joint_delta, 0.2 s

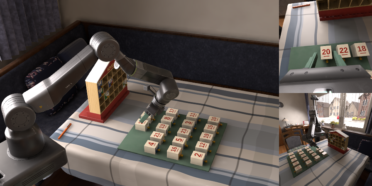R joints 21 70 51 26 85 -139, 607 -168 84, -20 55 -81, 94 34 0, 55. Torso joints 499. Base. Camera -463 -1225 1134, 60 61 -52, 69 -72 -5

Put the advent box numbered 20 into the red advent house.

R499505499500494499500 B500500500
